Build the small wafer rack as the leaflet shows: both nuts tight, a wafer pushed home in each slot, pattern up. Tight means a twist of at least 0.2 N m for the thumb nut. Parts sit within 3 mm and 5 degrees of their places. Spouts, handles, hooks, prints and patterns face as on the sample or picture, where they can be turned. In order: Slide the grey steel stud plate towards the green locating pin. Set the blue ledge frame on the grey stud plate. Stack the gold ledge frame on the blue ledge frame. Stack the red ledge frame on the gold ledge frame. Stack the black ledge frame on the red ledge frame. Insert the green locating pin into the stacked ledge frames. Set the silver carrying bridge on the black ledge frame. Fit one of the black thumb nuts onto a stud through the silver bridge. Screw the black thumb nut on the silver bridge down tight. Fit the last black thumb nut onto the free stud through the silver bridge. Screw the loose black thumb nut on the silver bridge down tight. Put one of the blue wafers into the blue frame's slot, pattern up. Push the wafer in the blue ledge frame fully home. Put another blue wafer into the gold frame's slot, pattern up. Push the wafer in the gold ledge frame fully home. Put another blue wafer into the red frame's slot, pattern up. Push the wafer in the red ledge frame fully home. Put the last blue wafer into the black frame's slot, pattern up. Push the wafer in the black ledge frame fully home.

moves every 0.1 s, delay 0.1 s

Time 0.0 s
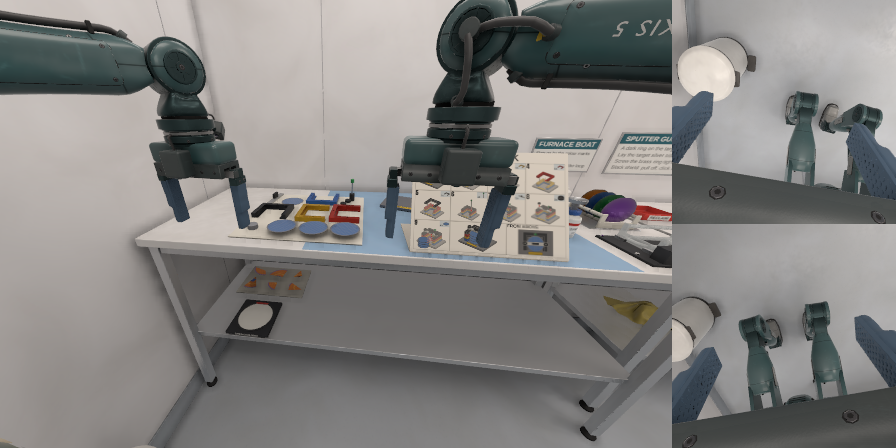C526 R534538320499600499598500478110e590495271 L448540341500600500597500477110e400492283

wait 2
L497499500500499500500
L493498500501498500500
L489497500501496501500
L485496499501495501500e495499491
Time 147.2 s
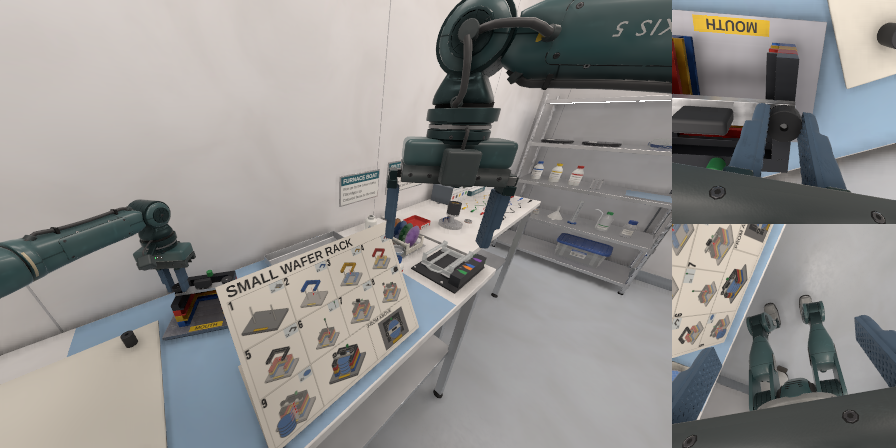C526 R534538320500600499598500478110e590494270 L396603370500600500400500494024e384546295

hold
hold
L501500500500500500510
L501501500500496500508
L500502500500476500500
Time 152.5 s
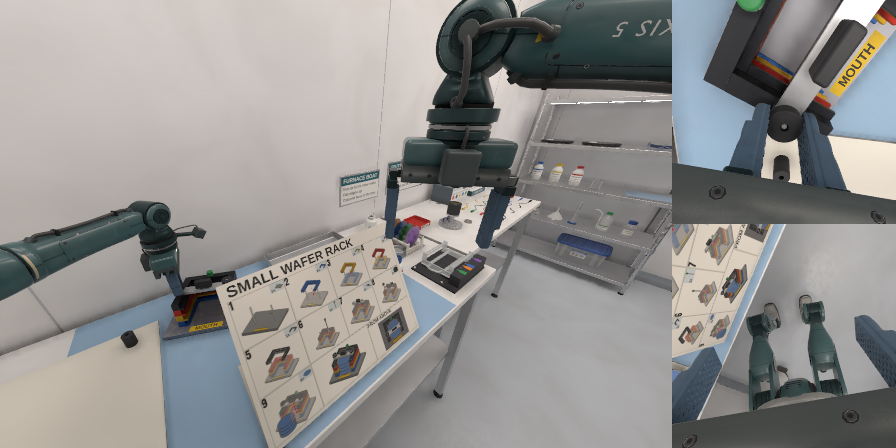C526 R534538320500600499598500478110e590494271 L396604369500600501533501406024e383546295

L501500501500559500500
L502500501500559500500
L502500500500559500500
L502500500500560500500e500497502
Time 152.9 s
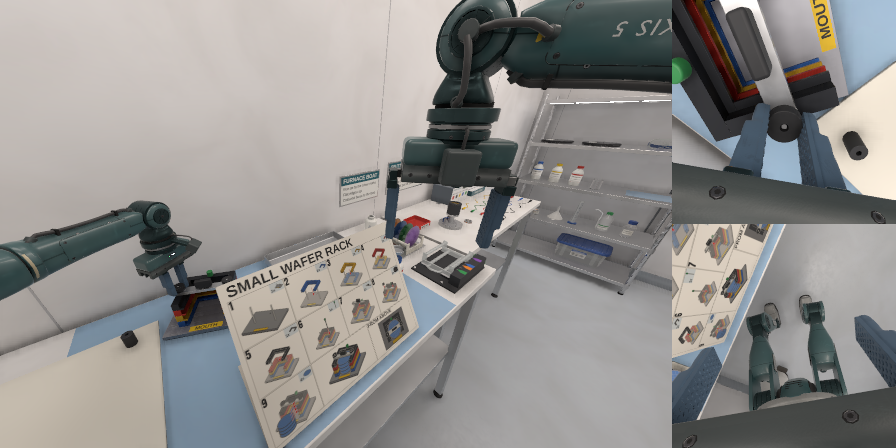C526 R534538320500600499598500478110e590494271 L396604370500600501458501409024e384546295

L501500500500560500500
L501499500500559500500
L501499500500555500500
L501499500500535500500
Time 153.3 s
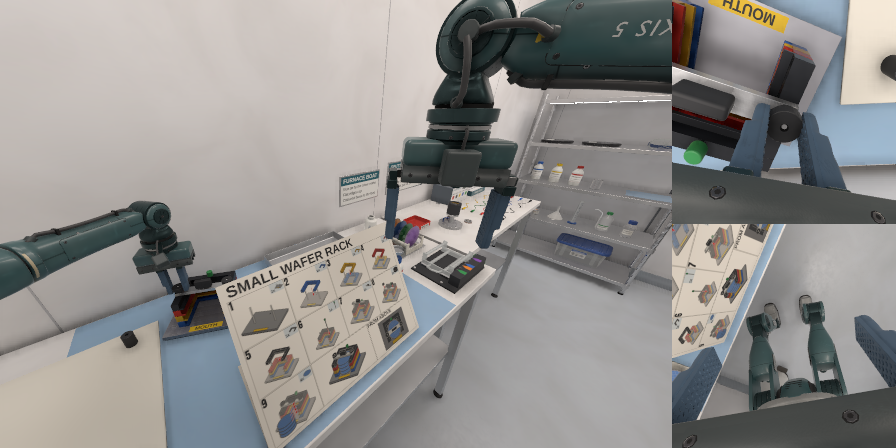C526 R534538320500600499598500478110e590494270 L396604370500600501401500483024e384546295

hold
hold
hold
L501499500500477500510
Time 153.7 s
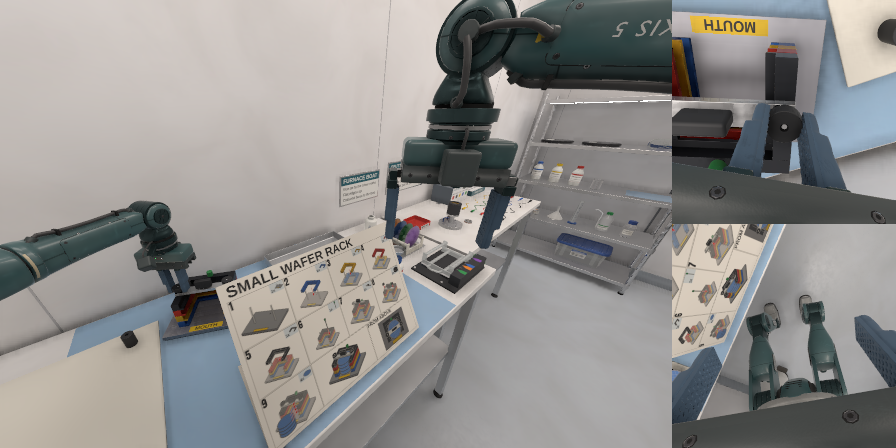C526 R534538320500600499598500478110e590494270 L396604370500600501400500494024e384546295

L501499500500454500508
L501499500500445500500e500498501
L499500499500445500500
L499500500500444500500
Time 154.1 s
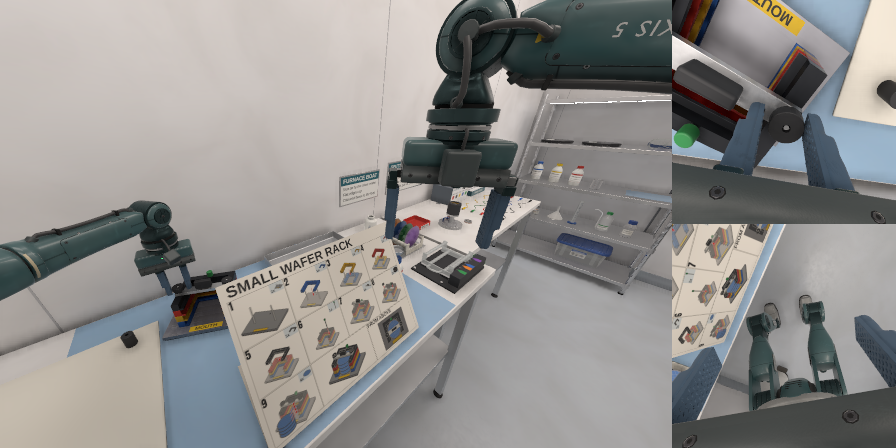C526 R534538320499600499598500478110e590494271 L396604370500600501423501436032e383546296

L499501500499444500500
L500501500500444500500e500499501
L500500500500445500500
L500499500500445500500
